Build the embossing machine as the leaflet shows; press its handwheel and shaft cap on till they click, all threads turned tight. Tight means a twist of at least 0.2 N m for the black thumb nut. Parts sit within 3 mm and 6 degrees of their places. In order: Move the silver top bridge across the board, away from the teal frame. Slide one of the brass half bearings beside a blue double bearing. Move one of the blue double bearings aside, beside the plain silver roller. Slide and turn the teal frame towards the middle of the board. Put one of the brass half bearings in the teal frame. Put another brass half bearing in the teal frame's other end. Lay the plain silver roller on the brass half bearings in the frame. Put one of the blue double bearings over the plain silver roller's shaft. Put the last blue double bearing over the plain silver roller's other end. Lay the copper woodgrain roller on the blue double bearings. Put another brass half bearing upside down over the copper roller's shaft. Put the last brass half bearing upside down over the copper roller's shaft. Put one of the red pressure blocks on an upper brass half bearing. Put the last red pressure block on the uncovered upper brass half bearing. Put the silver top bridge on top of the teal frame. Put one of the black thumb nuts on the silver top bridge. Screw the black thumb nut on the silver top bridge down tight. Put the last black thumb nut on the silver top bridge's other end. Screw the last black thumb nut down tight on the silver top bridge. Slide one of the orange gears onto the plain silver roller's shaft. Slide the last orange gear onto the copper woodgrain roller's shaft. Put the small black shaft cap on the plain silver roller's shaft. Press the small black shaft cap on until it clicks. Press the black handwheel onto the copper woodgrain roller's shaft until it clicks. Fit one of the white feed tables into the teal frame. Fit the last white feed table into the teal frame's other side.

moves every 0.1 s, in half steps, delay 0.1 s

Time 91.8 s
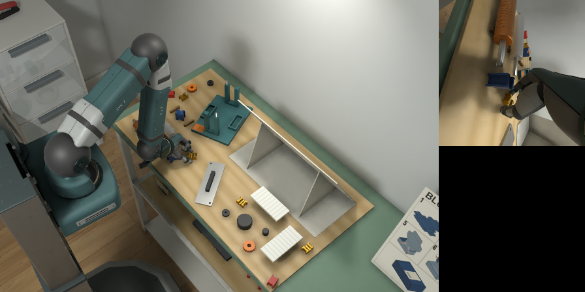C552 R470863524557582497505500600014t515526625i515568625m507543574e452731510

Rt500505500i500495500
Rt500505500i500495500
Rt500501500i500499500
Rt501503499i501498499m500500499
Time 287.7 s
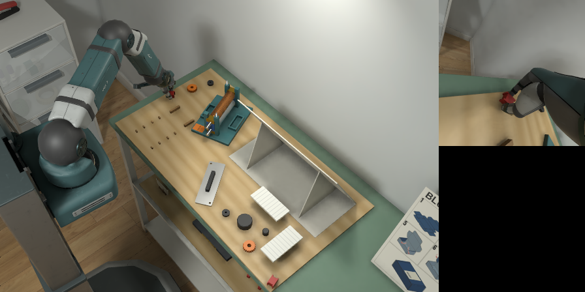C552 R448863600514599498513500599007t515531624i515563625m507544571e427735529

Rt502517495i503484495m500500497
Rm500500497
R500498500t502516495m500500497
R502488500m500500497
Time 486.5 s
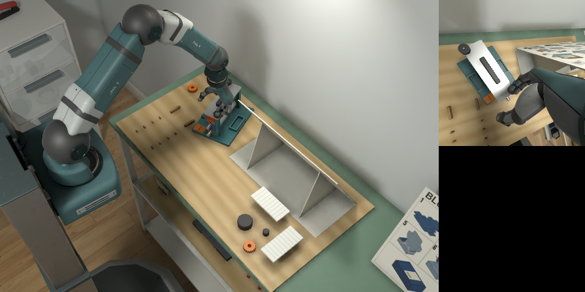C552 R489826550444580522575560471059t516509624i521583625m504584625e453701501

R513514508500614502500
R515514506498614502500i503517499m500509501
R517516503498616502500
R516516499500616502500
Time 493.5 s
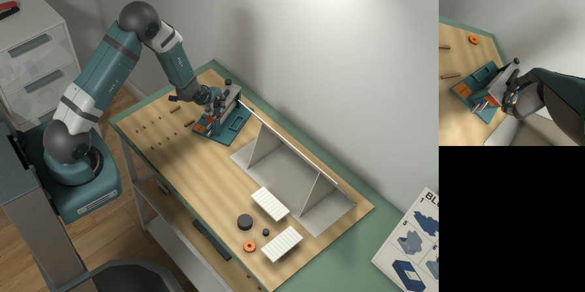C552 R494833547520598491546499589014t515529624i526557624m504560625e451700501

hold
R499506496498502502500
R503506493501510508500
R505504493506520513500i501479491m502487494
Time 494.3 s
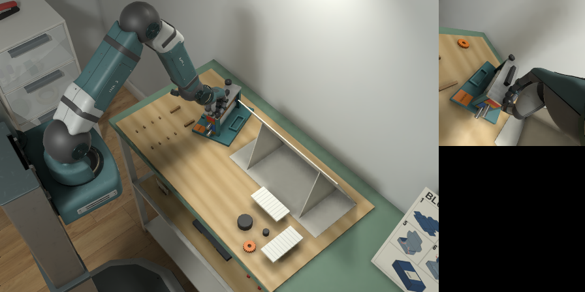C552 R494833548507600495562500579015t516529624i521559625m505561625e452700501

R501504494512526514500
R501504494512528514500
R501506496512528514500
R499504496514526514500
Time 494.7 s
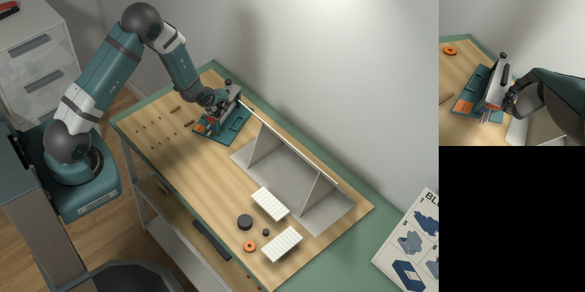C552 R494833547497600504575499566015t516529624i521559625m505560625e453700500

R499504496514526512500
R497504496516526512500
R497504496518526511500
R497504496516526512500
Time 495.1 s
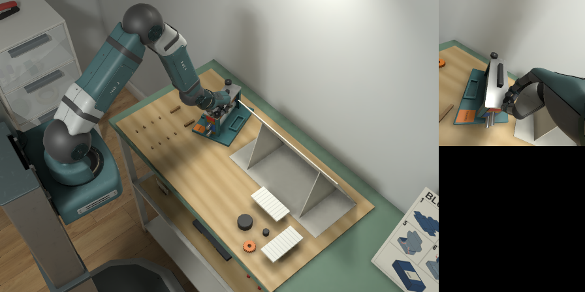C552 R495834547491598516586499551015t516529624i521559625m505561625e454700499

R497502496512516508500
hold
hold
Rt501524492i499484494m500490496
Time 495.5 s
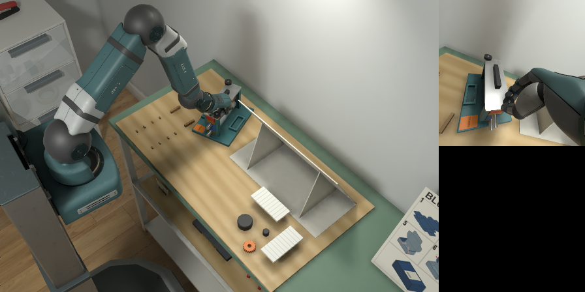C552 R495834547490597524591500542016t516529624i521559625m505561625e454701499

Rt500508498i500494498m500496499
Rt500499500i500501500m500501500
Rt500497500i499503500m500503500
Rt500495500i499504500m500504500
R498502500500500500500t500493500i499510499m500508500
Rt500496500i500510499m500508500
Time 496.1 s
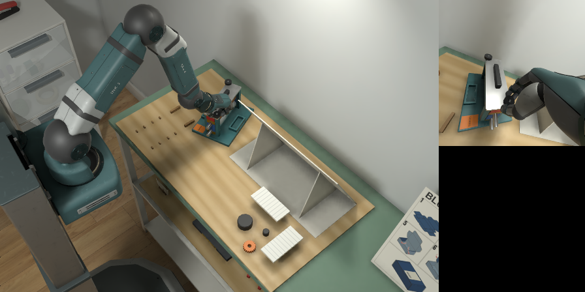C552 R494834547489597524591500542023t516526624i521563626m505565625e454701499

Rt500499500i500506499m500505500
Ri500501500m500501500
Rm499499500
hold
Rt499500500
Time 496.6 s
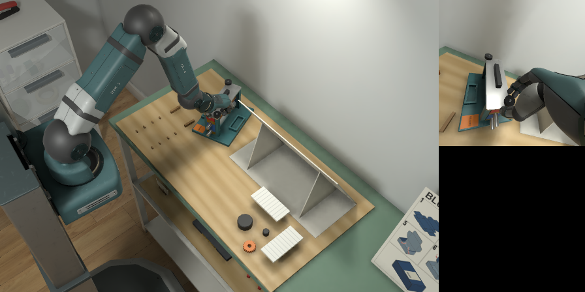C552 R494834547489597524591500542033t516523624i521571625m504571625e454701499

hold
R500500500498498500500
R500500502493490497500
R498498502487482492500
R498498502484476490500
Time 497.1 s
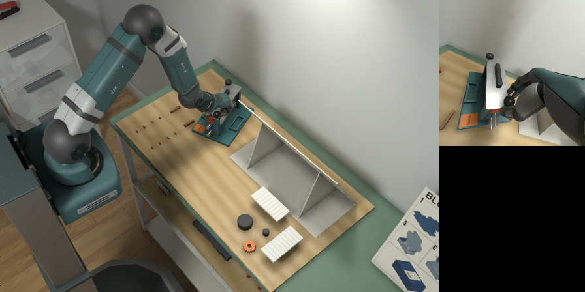C552 R494834547490597520589500546033t515523624i521571625m504571625e454701499

R498500502484474490500
R498502502484474488500
R498500502486474488500
R498500502486474488500
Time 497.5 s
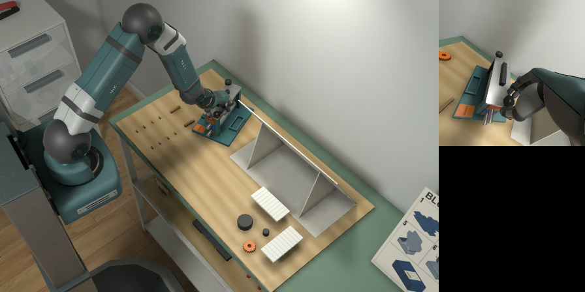C552 R494834547495600507578500562033t515523624i521571625m504571625e453700500

R496500503486474488500
R496500503488474488500
R498502500488474486500
R498502500488474486500i500499500
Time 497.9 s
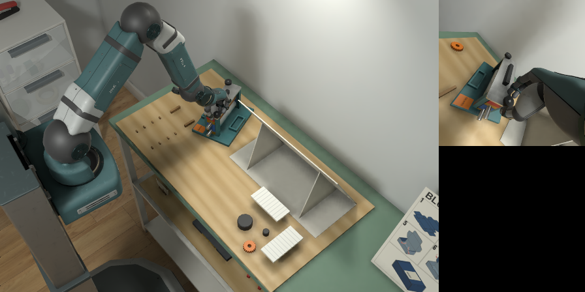C552 R494834547504600497565500576033t515523624i521571625m504571625e452700500

R496502501489474486500
R496504501489474486500
R496504499489476486500i501499501
R496504499494486491500
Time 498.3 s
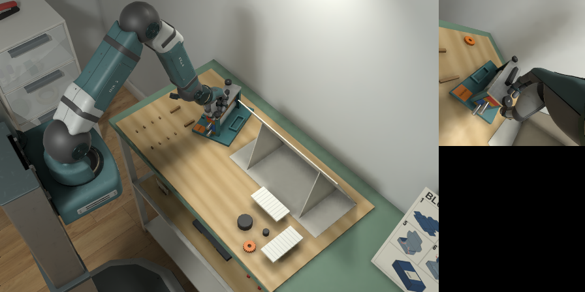C552 R494834547516598491550499587033t515523624i520570625m504571625e452700501

R496506501497494496500
hold
Rt500504501i501493500m500496501
R496506499
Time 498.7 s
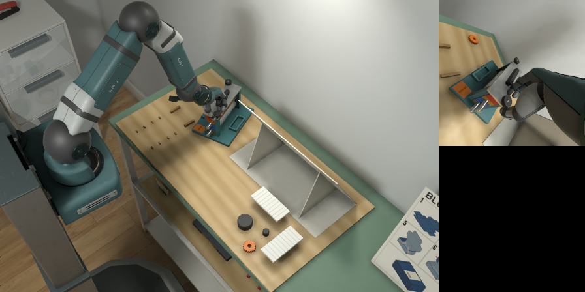C552 R494833547520597491546499589032t515523624i521569626m504571625e451700501

Rt500504500i501493499m500495500
Rt500501500i500491499m500494500
Rm500494500
Ri500490499m500494500
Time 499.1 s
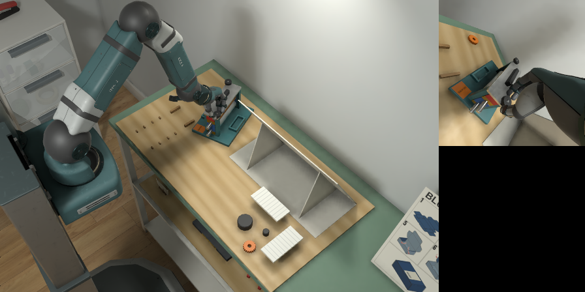C552 R495833547520597491546499589025t515525625i520567627m504564626e451700501

Ri501489499m500494500
Ri501489498m500494499
R495508497i501487498m500494499
Ri501486498m500497500
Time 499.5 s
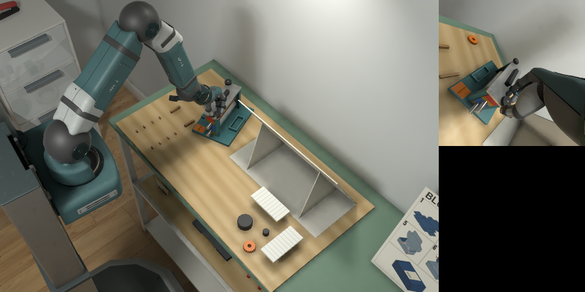C552 R495833548521597491546498589021t515525625i521564627m504557626e451700501

Rm501500500
Rt501516496i499486495m501497498
Rt502529491i498481491m501492495
Rt504537485i498474487m500488494
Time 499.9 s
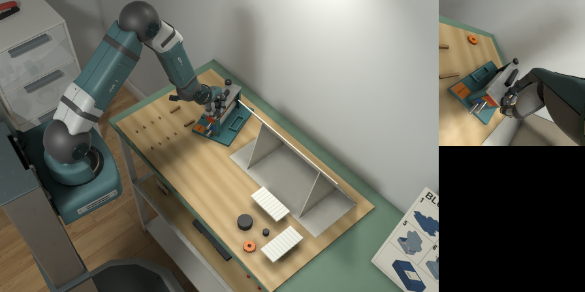C552 R495833548521597491546499589017t515526625i521560628m504556625e451700501

hold
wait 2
Rt505534486
hold
R497508496499502504500
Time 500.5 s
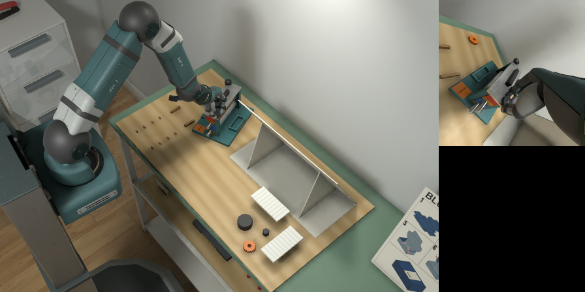C552 R494833548520597491546499589015t514527624i520560627m502555625e451700501

R497508496502512510500
R499506496507520515500
R499506496509526517500
R499506496509526517500
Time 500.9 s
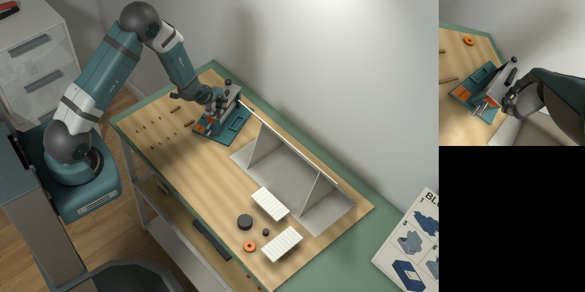C552 R494833548513599493554499584015t513528624i520559627m502555625e452700501

R499506494509526517500
R499504494511528516500
R499504496513528516500
R497504496512528514500
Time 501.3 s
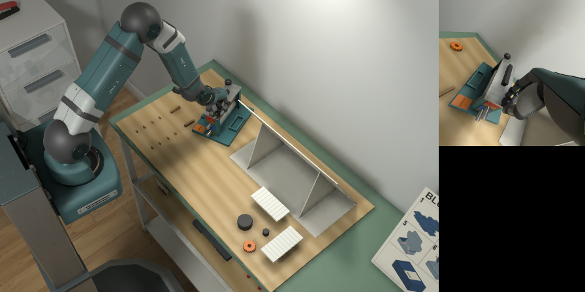C552 R495833547502600499569499573014t511528624i520559627m502556625e452700500

R497504496514528514500t510534486
R497506496514528514500
R495504497514528514500
R495504497516526512500
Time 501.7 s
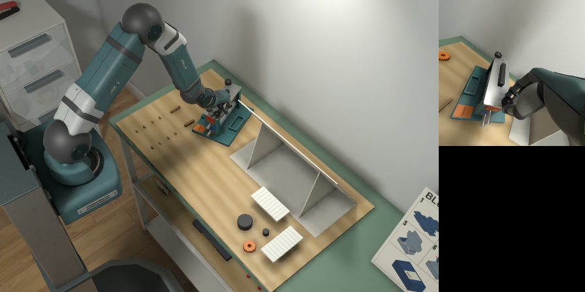C552 R495833547494599510581499558014t512528624i520559627m502555625e453700499

R496504499518528511500
R494504499518526511500
R494504501512518508500
Rt511533486m503488494
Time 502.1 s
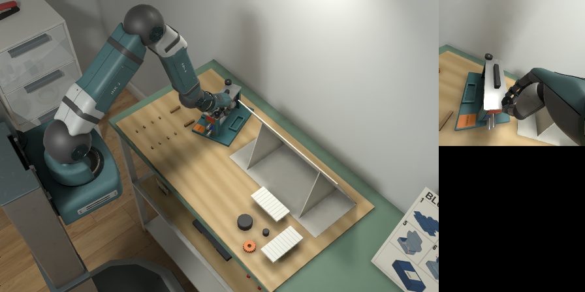C552 R495833547490597522590499543014t512528624i520560627m502556625e454700499

hold
hold
Rt508526491i499480492m500490496
Rt502509498i500493498m500496499
